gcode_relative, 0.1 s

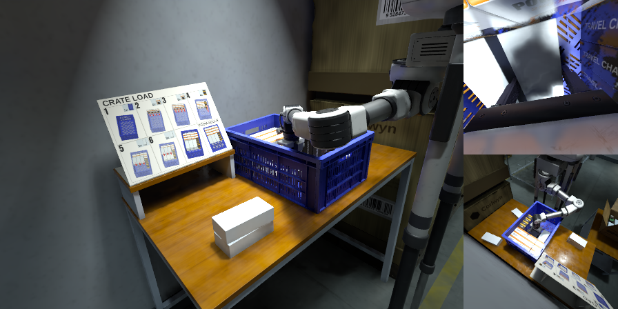R 581 147 862, 0 1 -100, -1 -100 -1, 80. Base. Camera -34 890 1327, 75 -54 -39, -61 -79 -9

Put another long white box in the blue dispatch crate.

G91 G1 X0.0 Y-0.8 Z6.9 A3.8 B0.1 C0.0 S79.9
